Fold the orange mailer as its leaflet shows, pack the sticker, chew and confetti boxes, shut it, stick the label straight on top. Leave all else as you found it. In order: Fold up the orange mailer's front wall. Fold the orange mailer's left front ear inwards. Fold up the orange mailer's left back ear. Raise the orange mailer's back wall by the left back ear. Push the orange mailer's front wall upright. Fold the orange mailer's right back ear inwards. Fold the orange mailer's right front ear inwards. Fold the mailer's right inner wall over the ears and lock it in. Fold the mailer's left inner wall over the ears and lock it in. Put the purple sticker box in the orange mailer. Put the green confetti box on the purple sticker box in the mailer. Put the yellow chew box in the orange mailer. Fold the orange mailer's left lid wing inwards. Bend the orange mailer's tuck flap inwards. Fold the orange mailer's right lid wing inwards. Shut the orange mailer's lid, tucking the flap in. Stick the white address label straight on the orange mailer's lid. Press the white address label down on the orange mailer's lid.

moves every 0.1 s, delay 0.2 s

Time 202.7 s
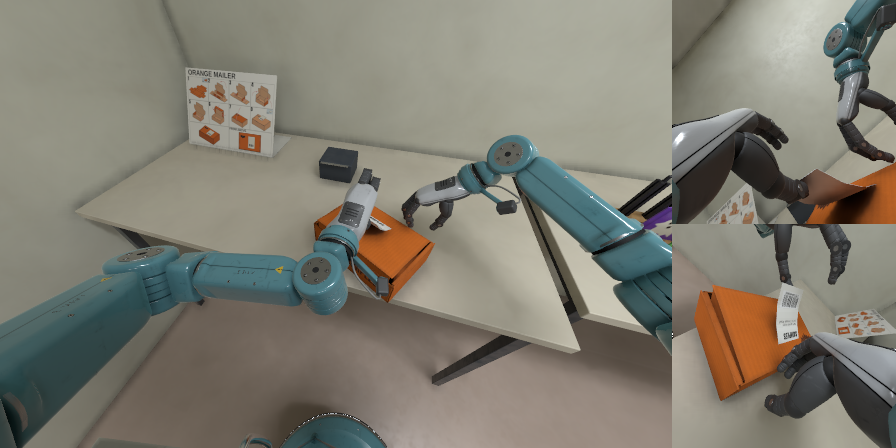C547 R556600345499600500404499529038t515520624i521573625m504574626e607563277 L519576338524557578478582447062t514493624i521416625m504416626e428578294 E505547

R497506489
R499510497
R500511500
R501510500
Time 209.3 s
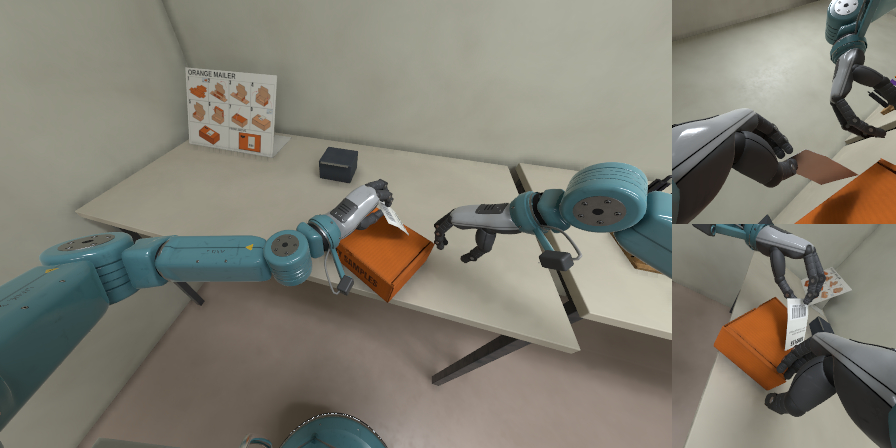C547 R563592319500600500430500571034t515522624i521571625m504572625e629557251 L526578335558558557459582460010t516462622i521439624m504436624e414571294 E505547

Lt500498500i500502500
Lt500500501
L500502499499498499500t499505502i500498501
L499505499497491497500t499504502
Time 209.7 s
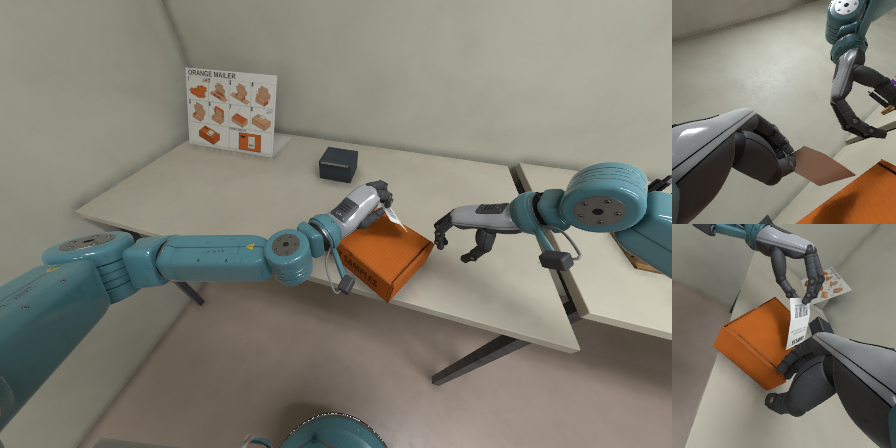C547 R563592319500600500430500571034t515522624i521571625m504572625e629557251 L526578335558558557459582460003t516459621i521443623m504439624e415571294 E505547

L498507499495485495500t500502501i500499501
L498508498495484495500t500498500i500501500m500501500
L499507498496486496500t500496499i500503499m500502500
L499504499497492498500t500496499i500503499
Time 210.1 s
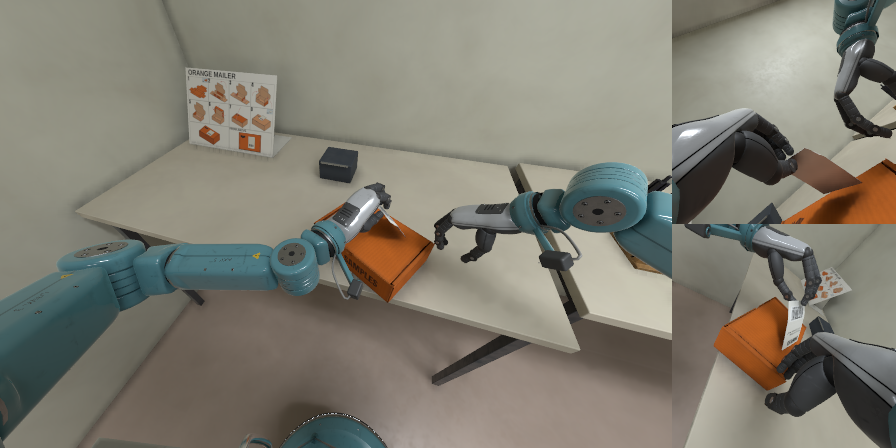C547 R563592319500600500430500571034t515522624i521571625m504572625e629557251 L526580335554558561468581452007t516462623i521441624m504439624e418575293 E505547

L500501500t500496498i500503499m500502500
Lt500501500i500499500m500499500
L500500500500499500500t500503501i500498501m500500501
L503499501500494500500t500505502i500496502m500498501
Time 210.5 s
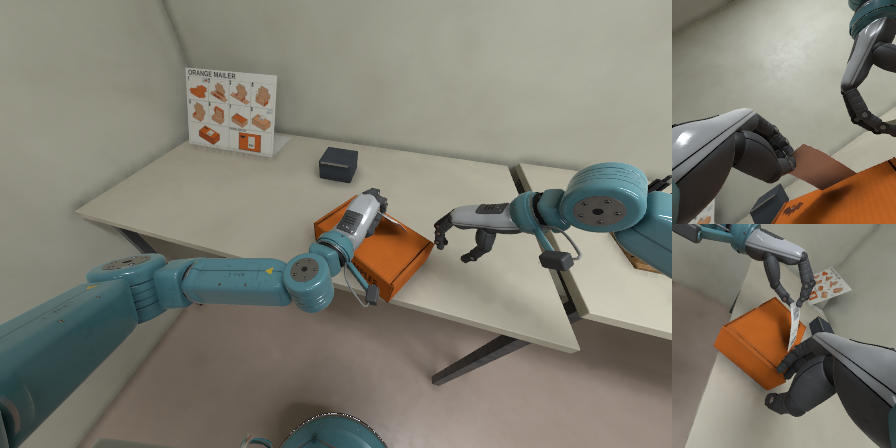C547 R563592319500600500430500571034t515522624i521571625m504572625e629557251 L525582335548559565477580445000t516458622i521445623m504441624e423580291 E505547

L506498503500488500500t500509502i500494502m500496501
L507499503500487500500t499510502i500493501m500494501
L506500502500488500500t499509501m500495500
L502503501500492500500t500507501
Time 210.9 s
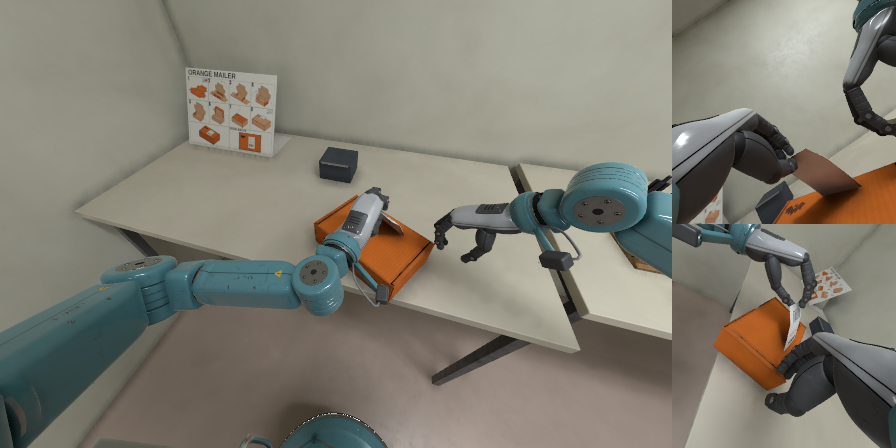C547 R563592319500600500430500571034t515522624i521571625m504572625e629557251 L526581335542559569482580443008t516463623i521440625m504439625e428582291 E505547

L499508498t500505500
L494512494i500499500e494504496
L490516490e489505494
L489518489e488507492
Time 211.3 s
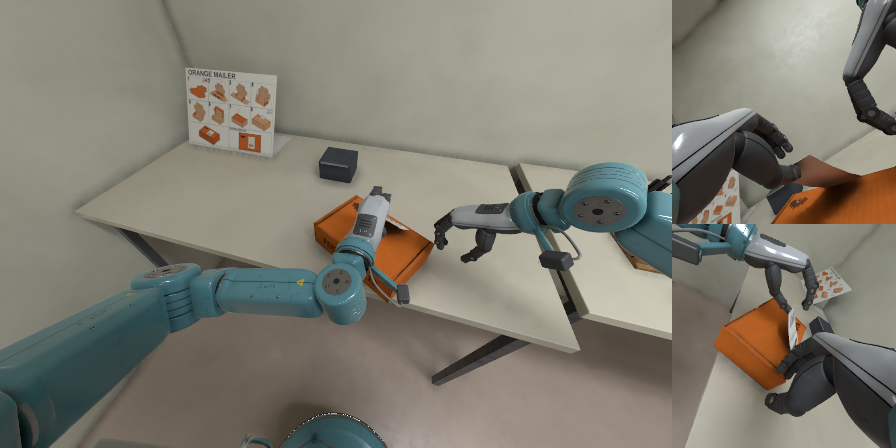C547 R563592319500600500430500571034t515522624i521571625m504572625e629557251 L527582336533559574489580441022t515472625i521435625m504435625e435586290 E505547

L490518490t500499500e489507491
L491519492e490507491
L492521493t500498500e492507491
L494523494e493507492
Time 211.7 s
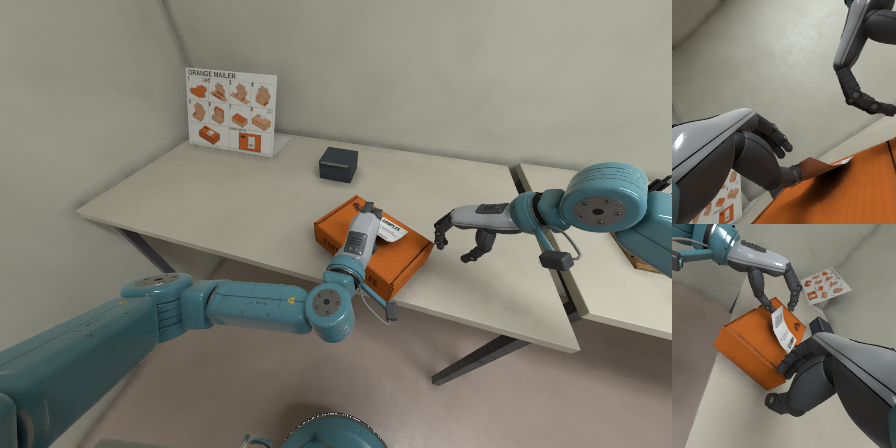C547 R563592319500600500430500571034t515522624i521571625m504572625e629557251 L522590332533559574489580441025t515474624i521435625m504434625e430588287 E505547

L495522496
L497514497t500499500
hold
hold
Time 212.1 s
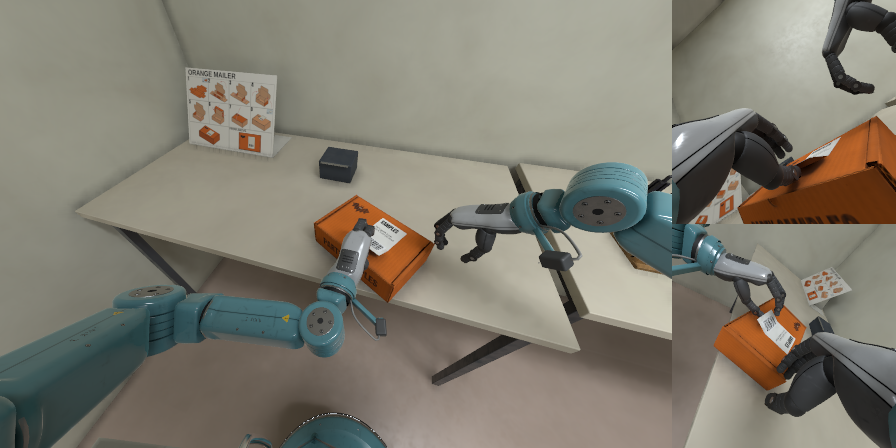C547 R563592319500600500430500571034t515522624i521571625m504572625e629557251 L520599329534559574489580441022t515471624i521435625m504434625e427591283 E505547

Lt499506501
R497500503 Lt498507501
R484501516498500502500 Lt498508502
R470503530496500504500 Lt498509502
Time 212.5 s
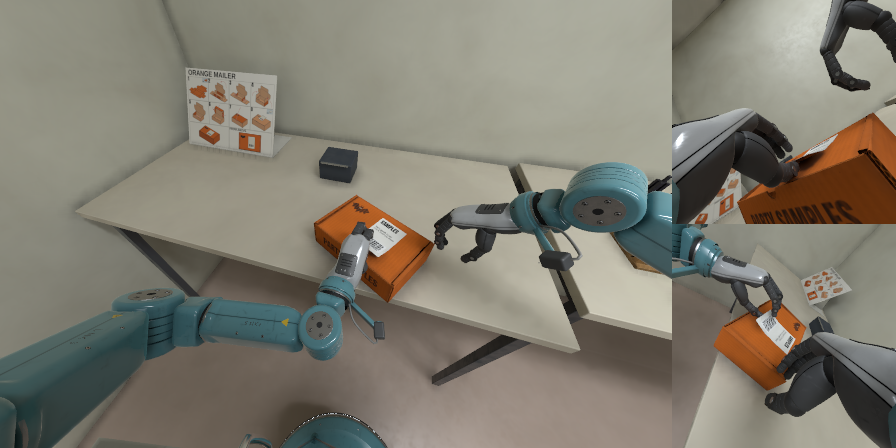C547 R563592319500600500430500571034t515522624i521571625m504572625e629557251 L519600328534559574489580441017t516467623i521435625m504434625e427592282 E505547

R462503538495500505500 Lt498510502
R461503539495500505500 Lt498510502
R462503538496500505500 Lt498511502
R465505535496501505500 Lt497512502
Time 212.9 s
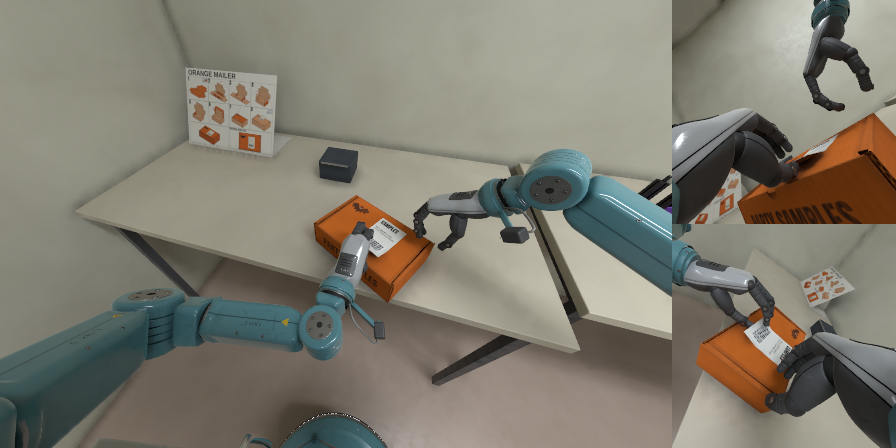C547 R554593327496600495430500571034t515522624i521571625m504572625e620562265 L519600329534559574489580441018t516467624i521435625m504434625e427592282 E505547

R474508526498501504500 Lt497512502
R485512515499500502500 Lt497513502
R495515507 Lt497513502
R499517502t500499500i500501500m500501500 Lt497514502
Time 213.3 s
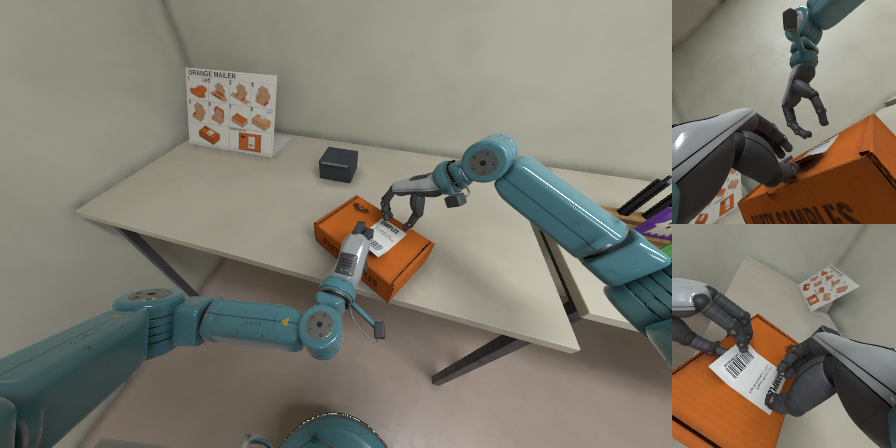C547 R537595343488599488430500572034t515522624i521571625m504572625e605565278 L519599329534558574490580441019t516468624i521435625m504434625e427592282 E505547

R500516500
R500513500t500498500i500502500m500502500 L500503501499500501500t497515501
R501514499 L500501502496503504500t497515501
R501517499m499504502 L501498504492507507500t497516501i500499500m500499500
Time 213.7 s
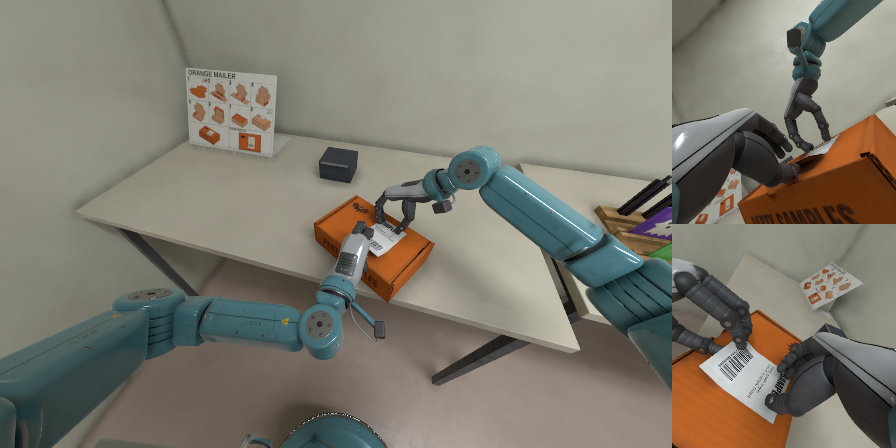C547 R536601345487598488430499571035t515522624i521572625m505571624e602567279 L519599329534558574490580441020t516469624i521435625m504434625e427592283 E505547

L502496504489510510500t497516501
R501517499m499505503 L503496505488511511500i500499500m500499500
Rm499506503 L503496506488511511500e492473519
Rt500499501m499507504 L503496505488512511500i500499500m500499500
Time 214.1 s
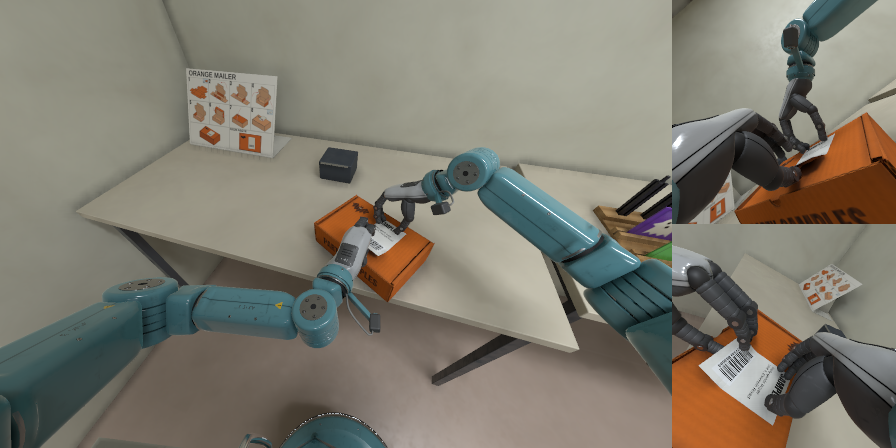C547 R535601346487599489430499572036t515521624i521573625m505570623e602568279 L520599330534565567481575437025t515474624i521434625m504434625e424587287 E505547

Rm499508504 L503496505488512511500t499506500
Rm499509504 L503497506488511511500t500501500i500499500m500499500
Rm499510504 L504498506489511511500t502493500i500499500m500499500
Rm499511504 L504498505489511511500t502494499
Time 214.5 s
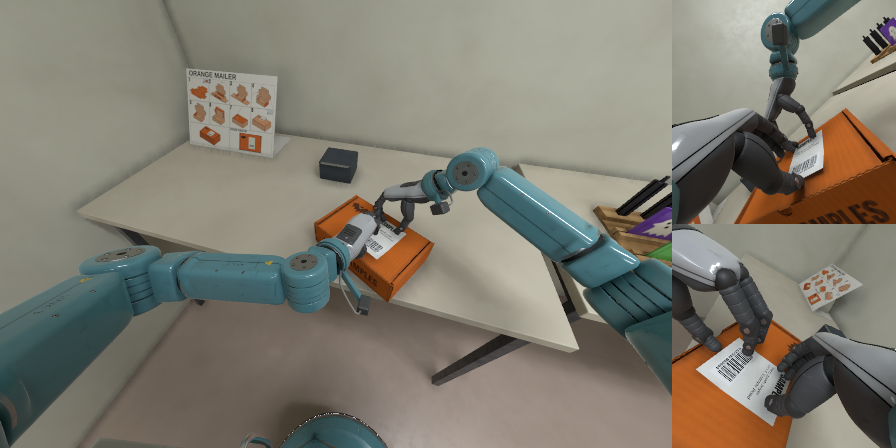C547 R535601346488599489430499571036t515520624i521573625m504569624e602568280 L521597331531583546456556430037t513485625i521433625m504433625e422576294 E505547

Rm499512504 L504499505488511511500t502490498i500503499m500501499
Rt501499500 L504501504488511511500t501495500i500499500m500499500
Rm499513504 L504502503488511510500i500498500
Rm499514505 L504502503489510509500
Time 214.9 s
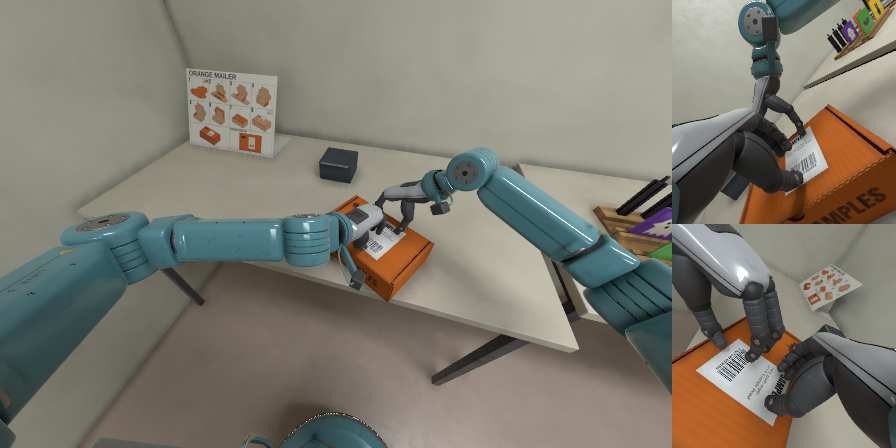C547 R535601346488599489430499571036t515520624i521573625m504570624e602568279 L522597332523593528437536431031t515478624i521433625m504432625e422564301 E505547

Rt501499501m499515505 L502501503493506505500
Rm499516505
Rm499517505
hold
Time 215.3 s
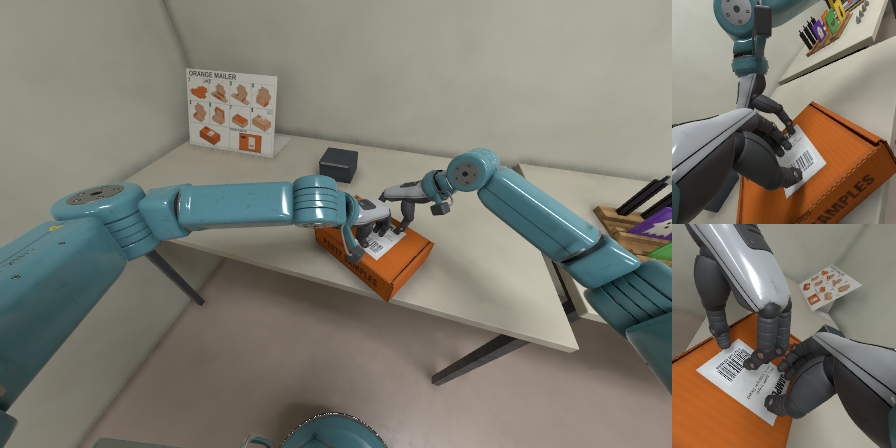C547 R535601346487599490430498571036t515520624i521573625m504570624e602568279 L523597332513598512425518437029t515475625i521431625m504431625e425555304 E505547

Rm499518505
hold
Rm499519505 L500502503
Rt501498500m498520505 L500503504
Rt501497500
Rm498521505
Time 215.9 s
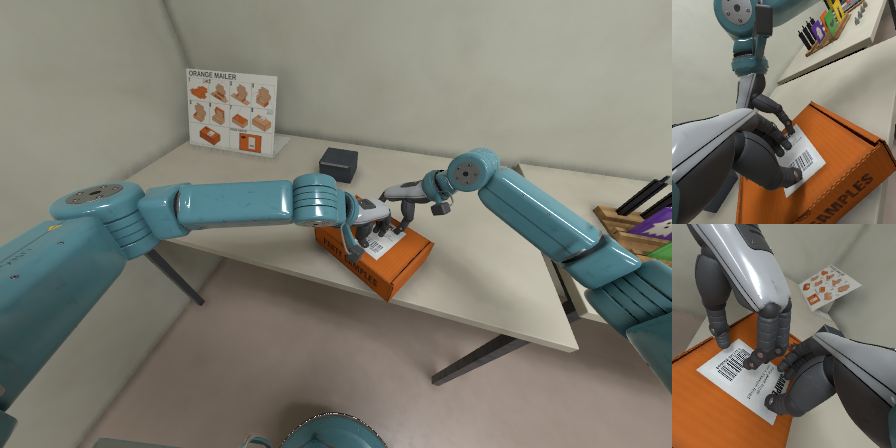C547 R535601346487599490430498572036t515521625i521573625m504570624e602568279 L523597332514598511425518437029t515475625i521431625m504431625e425555304 E505547

Rm498522505
Rm498523505
L500501501
Rm498524505 L498501500e498496501
Rm498525505 L497501499
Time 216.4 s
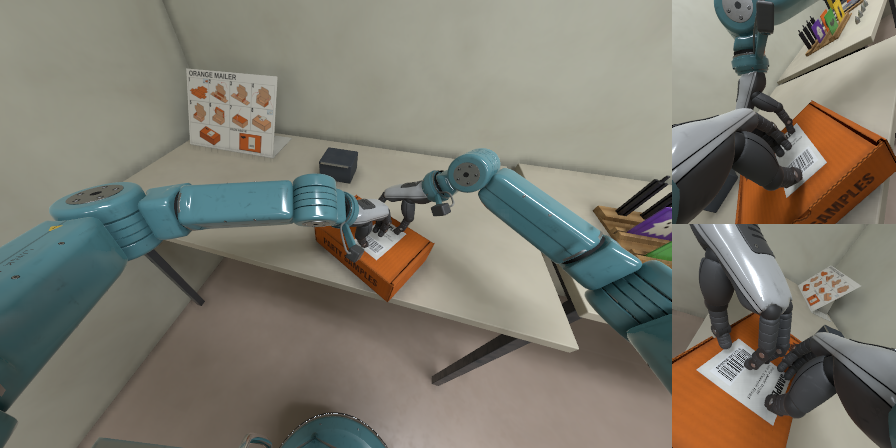C547 R535601346487599490430498571036t515521624i521573625m504570624e602568279 L523598332514598511425518437029t515475625i521431625m504431625e425555304 E505547

Rt502497501 L496501499
Rm498526505 L496501499
L496502498
Rm499526504 L496502498
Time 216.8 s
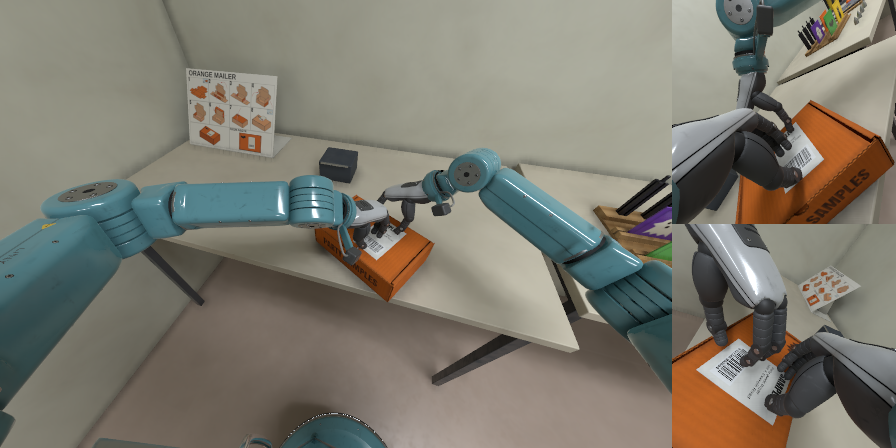C547 R535601346487599491430498571036t515521624i521573625m504571624e603568279 L522597331514598511425518437029t515475625i521431625m504431625e424554304 E505547

Rt501496501 L496501498
L497501498
R501518499 L496502499
L496502498
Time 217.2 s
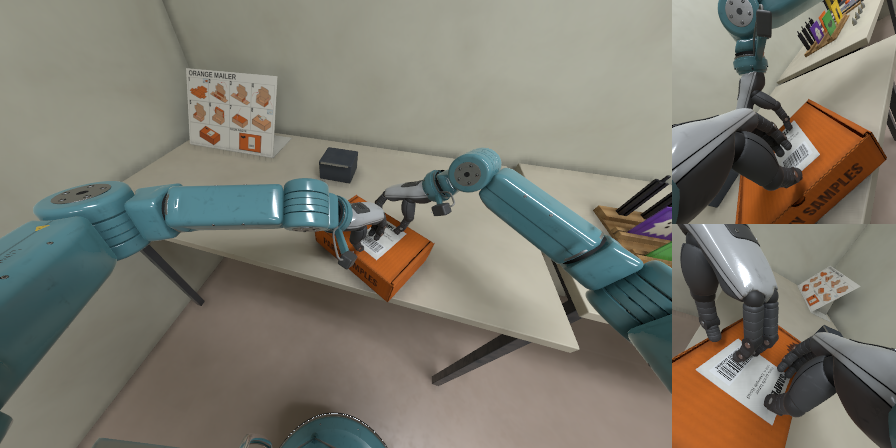C547 R535601346487599491430497572039t516521625i521573625m504575625e603568279 L520597329514598511425518437029t515475625i521431625m504431625e422555303 E505547

Rm499520504 L496501498
Rm499518504 L497501499
hold
Rt500496500m498516504
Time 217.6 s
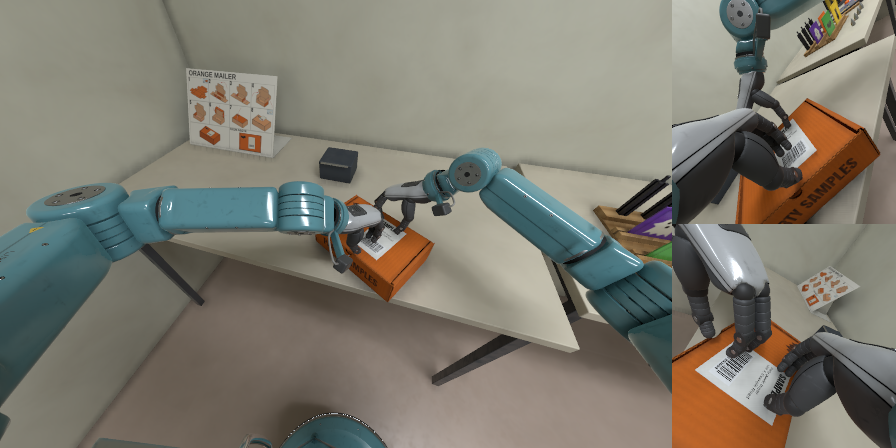C547 R536600346487599491430497572040t516521625i521573625m504577625e603568279 L518597327514598511425518437029t515475625i521431625m504431625e420555303 E505547

hold
Rm498515505
Rt500502500i500499500m500505502 L496494504
Rt500508499i500496500m500499500 L488480508
R501517498498500496500t500513497i499493499m500497499 L479471515t500504499i500496500m500496500
R500513497502500493500t500514497 L471472523
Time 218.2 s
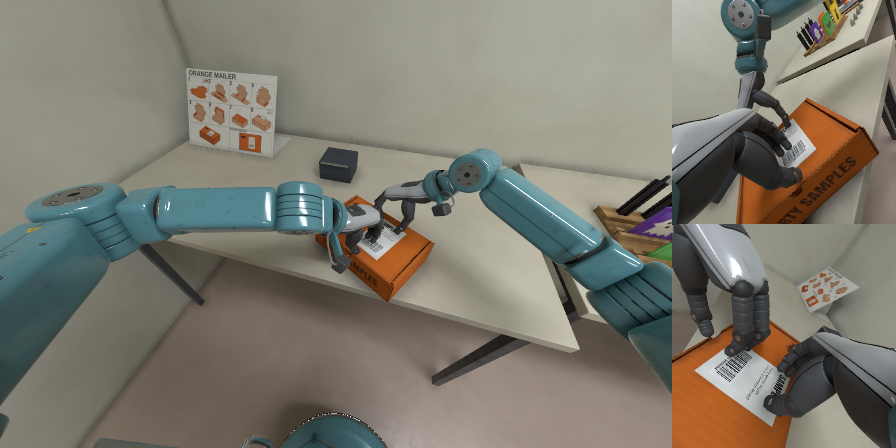C547 R535600346486599491430496572040t516519625i521573625m504576625e603568279 L517596327514598511425518437029t515475625i521431625m504431625e419554302 E505547

R500507497504500492500t500511498m500496500 L466478530t500504500m500496500
R501499497502500494500t500502500 L463482534t500506500i500494500m500494500e475483490
R498494493501500496500t499489502i501506501m500497501e502492502 L462484535i500496500e478485490
R488492487502500496500m500499501 L462485535t500508500i500492500m500492500e482488490
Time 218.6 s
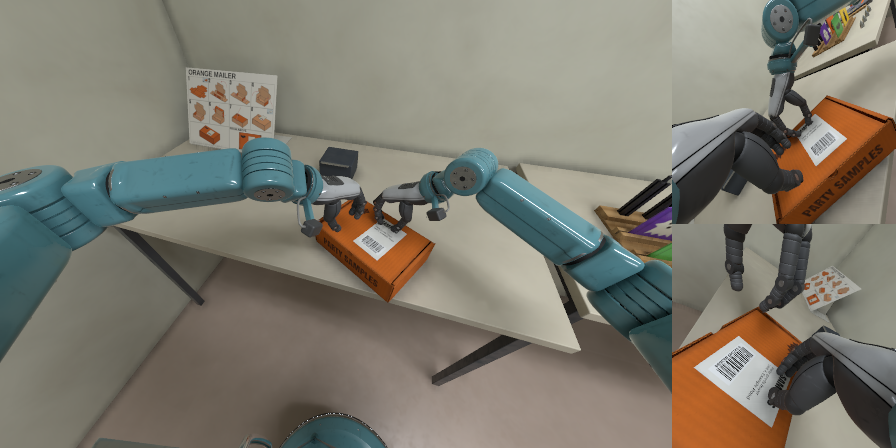C547 R535601345493600496430498571025t516532622i520567624m504576624e603567278 L506584336514598511425518437037t515479624i521427625m504427625e410546299 E505547

R484495485503500497500 L465487531t500503500i500497500m500497500
R489501490502500498500 L472490524t500507500i500494500m500494500
R496506496 L483493517
R499508499 L493498508t500504500
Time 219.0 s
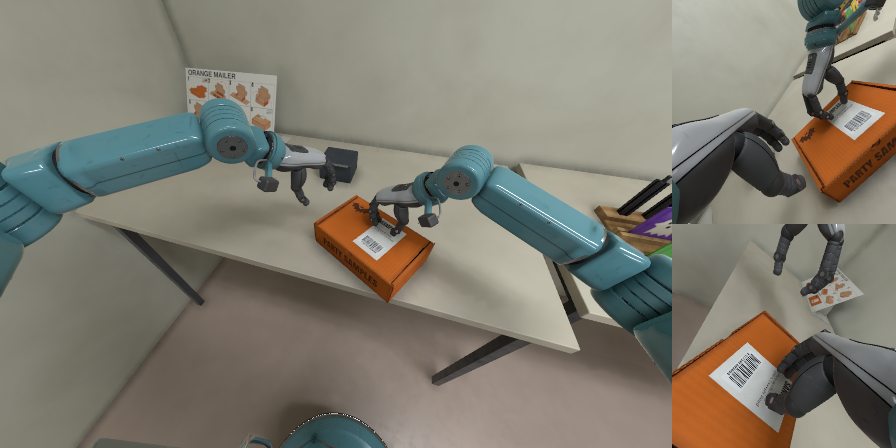C547 R531598341499600500430500571036t515522624i521572625m504573625e603566279 L490578350514598511425518437051t515486624i521420625m504420625e401541295 E505547

R500509500
R500509500 Li500499500
R500508500
hold
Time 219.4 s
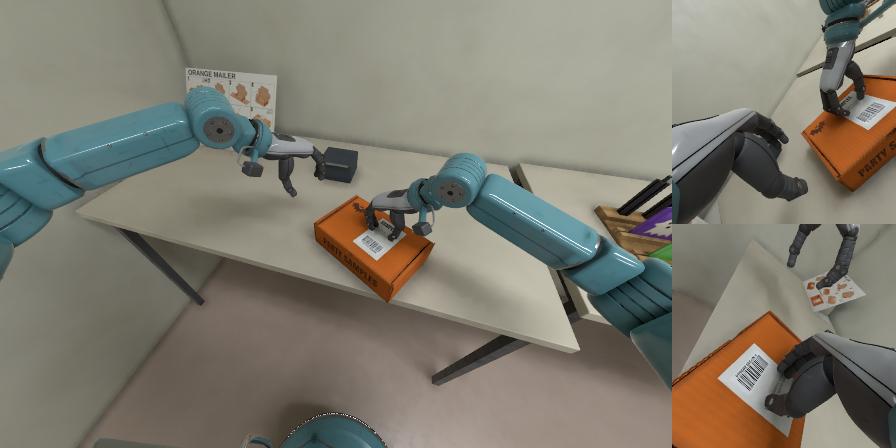C547 R530601340500600500430500571037t515521624i521573625m504573625e603567279 L485576354514598511425518437059t515491624i521416625m504416625e400541294 E505547

R501505500m500501501 L500501501
R500498499t501500501
R496494495i500501501
R487492487i500501500
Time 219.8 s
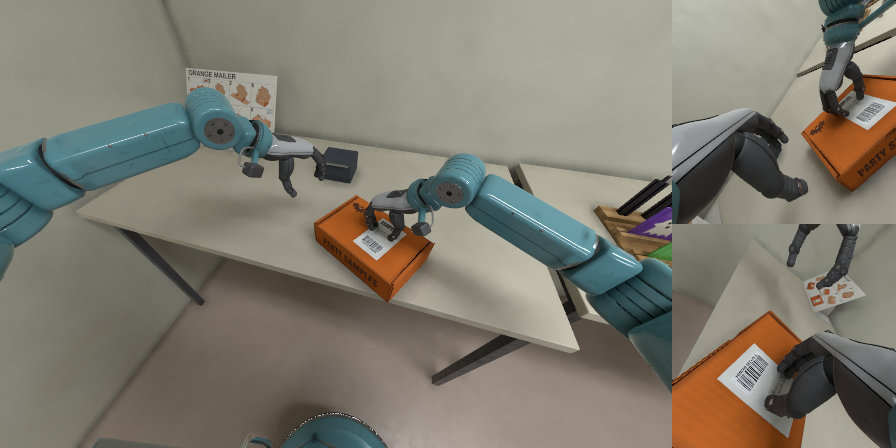C547 R530601340500600500430500571037t515520624i521573625m504573625e603567279 L485576354514598511425518437060t515491624i521416625m504416625e400541295 E505547

R484497484
R490504490
R497509497
R500511500
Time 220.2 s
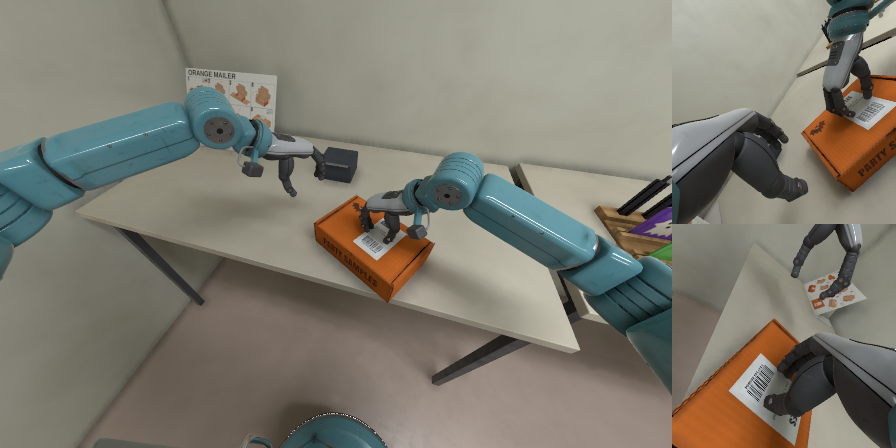C547 R526599336500600500430500571038t515520625i521573625m504574626e602567279 L485576354514598511425518437060t515491624i521416625m504416625e400541294 E505547

R500509500
R500508500
R500505500t500501499
R500498499
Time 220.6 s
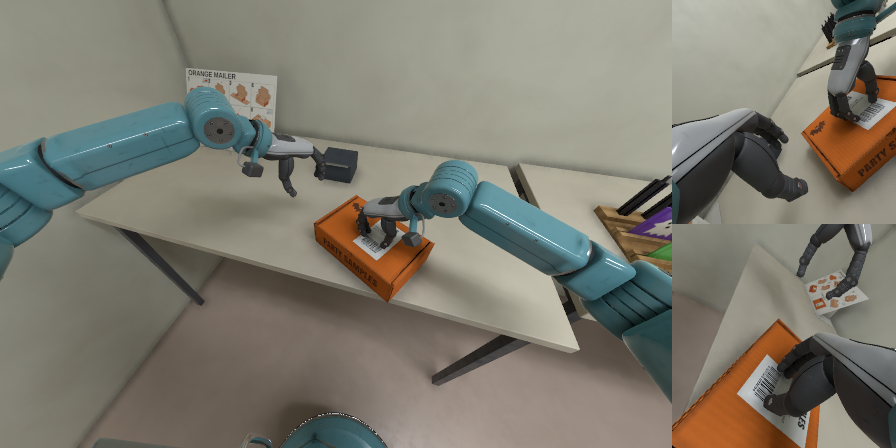C547 R525601335500600500430500571039t515520625i521573625m504573625e601569279 L485576354514598511425518437060t515491624i521416625m504416625e400541295 E505547

R496493495
R489492488
R486497486
R491505491
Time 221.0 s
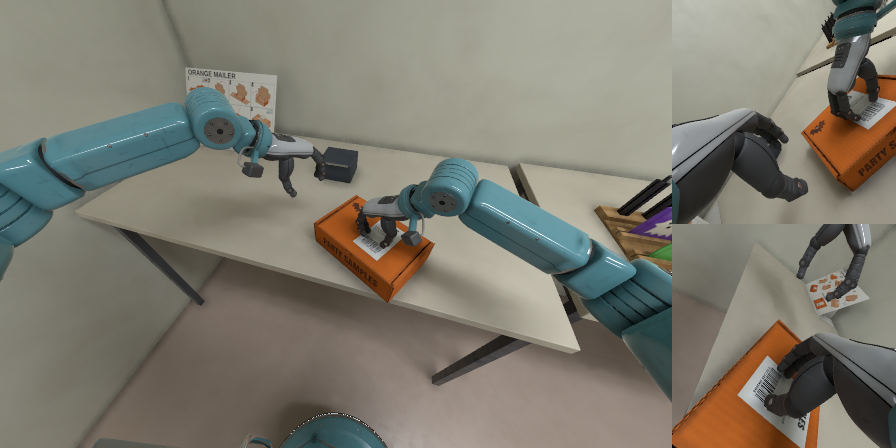C547 R524600334500600500430500571038t516521624i521573625m504574626e601568279 L485576354514598511425517437060t515491624i521416625m504416625e400541294 E505547

R496509497
R499510499
R500509500
hold
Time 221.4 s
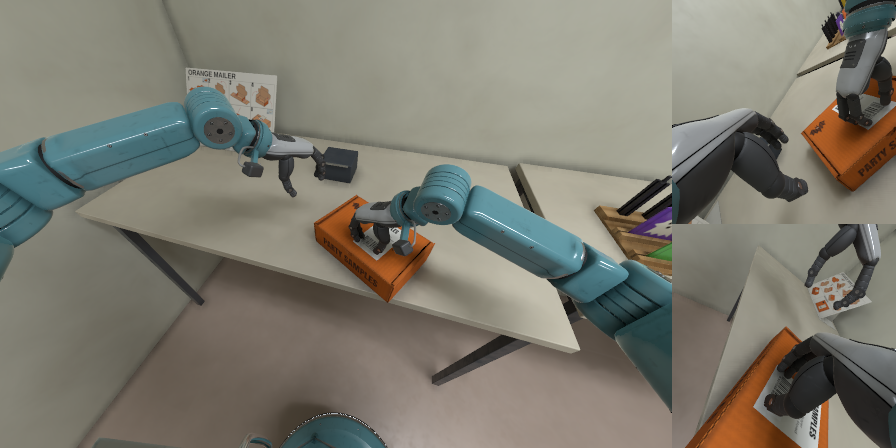C547 R520601330500600500430500571038t516521624i521573625m504574626e600569279 L485576354514598511425518437060t515491624i521416625m504416625e400541294 E505547

R501501499
R503489498t499500501
R509477491t499494501i500505500m500507500
R520472479m500506499
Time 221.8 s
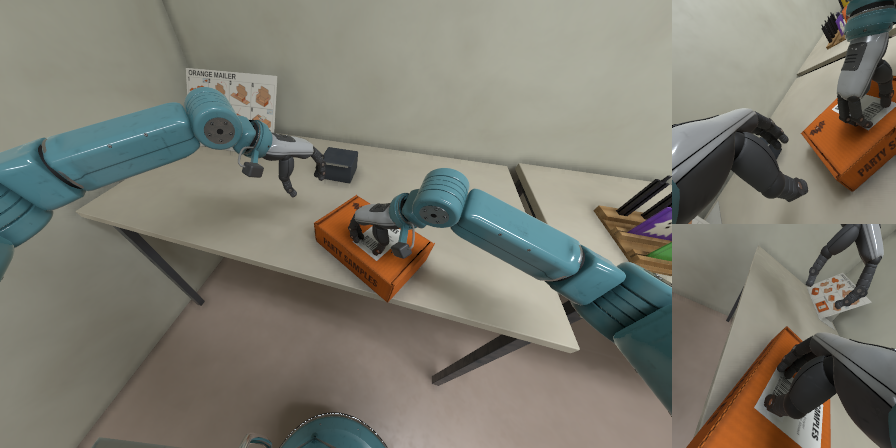C547 R520602330500600501430499571038t515520624i521573625m504573625e600570279 L485576354514598511425518437060t515491624i521416625m504416625e400541295 E505547

R530474470t500496500m500504500
R534477466t501493499i500507500m500506500
R535479464t501496499i500504500m500503500e537483472
R535480464t500492500i500508500m500507500
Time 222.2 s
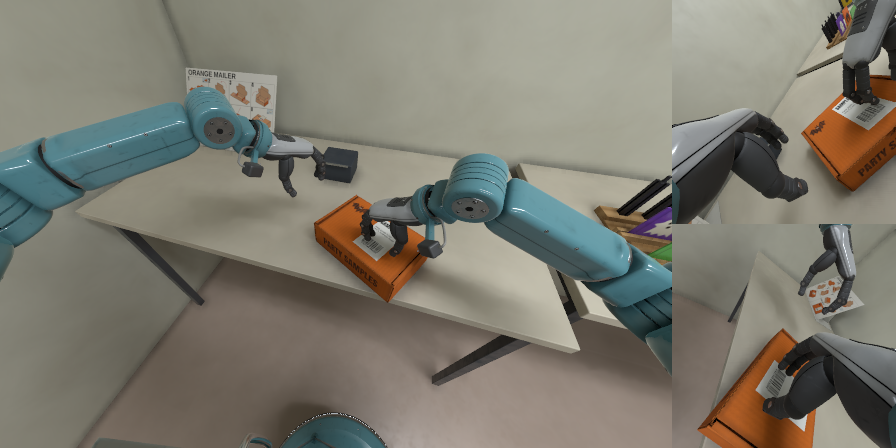C547 R528591322500600501430500571048t514515625i521578625m504579625e608565275 L485576354514598511425518437060t515491624i521416625m504416625e400541294 E505547

R529483471t500493500i500507500m500507500
R515491485
R504498496t500497500
hold
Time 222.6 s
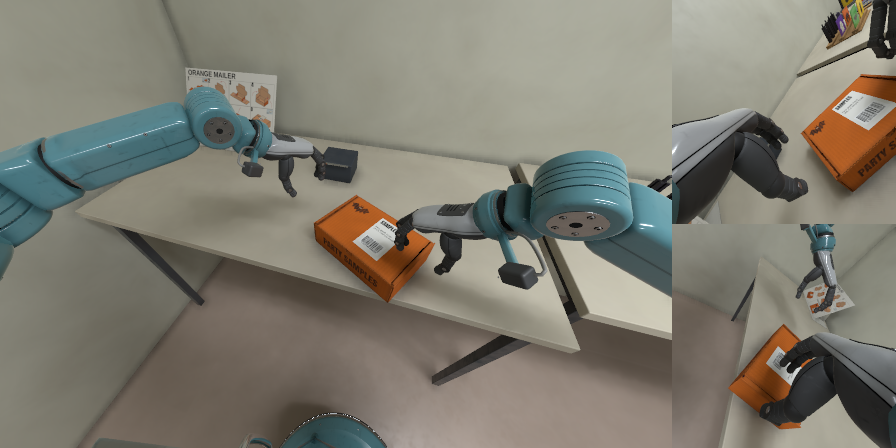C547 R542582308500600501430499571064t515508624i522586625m504586625e622558263 L485576354514598511425518437060t515491624i521416625m504416625e400541294 E505547

hold
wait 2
L500499499
R500499500 L501499498
hold
